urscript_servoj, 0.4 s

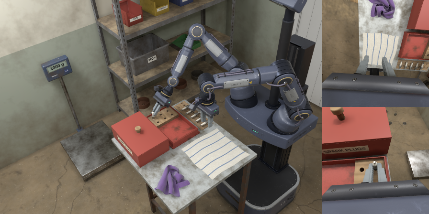R joints 53 33 26 108 4 -5 -50, 536 -413 70, 70 1 -71, 1 -100 0, 10. L joints -30 38 -2 62 -17 90 30, 514 37 309, 0 0 -100, 0 -100 0, 36. Torso joints 499. Base. Camera 1198 813 1301, -38 -66 -65, -82 57 -9
servoj([0.9261, 0.5830, 0.4514, 1.8873, 0.0620, -0.0931, -0.8649]) # right
rq_move(231) # right
servoj([-0.5203, 0.6705, -0.0266, 1.0778, -0.2900, 1.5693, 0.5246]) # left
rq_move(172) # left
set_torso([0.499])
set_base([0.000, 0.000, 0.0000])

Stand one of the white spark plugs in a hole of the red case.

servoj([0.9281, 0.5929, 0.4512, 1.8855, 0.0586, -0.1009, -0.8663]) # right
rq_move(185) # right
set_base([0.000, 0.000, 0.0002])
